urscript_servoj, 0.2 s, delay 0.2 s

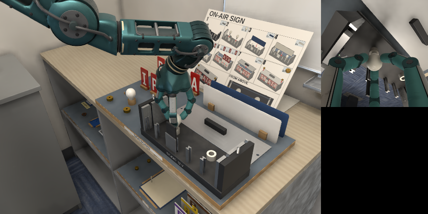R joints 9 42 39 25 -107 51, 535 -37 101, -2 -8 -100, 55 -83 6, 29, tips 0 -23 152, 19 11 151, -20 12 152. Torso joints 830. Base. Camera 313 -598 555, 25 78 -57, 94 -34 -6
servoj([0.1526, 0.7248, 0.6815, 0.4441, -1.8755, 0.8915])
rq_move(205)
set_thumb([0.000, -0.023, 0.152])
set_index([0.019, 0.011, 0.151])
set_middle([-0.020, 0.012, 0.152])
set_torso([0.830])
set_base([0.000, 0.000, 0.0000])

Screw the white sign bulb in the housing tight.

servoj([0.2116, 0.5202, 1.0666, 0.6422, -1.5774, 1.6925])
rq_move(232)
set_thumb([0.000, -0.010, 0.146])
set_index([0.007, 0.004, 0.145])
set_middle([-0.005, 0.003, 0.143])
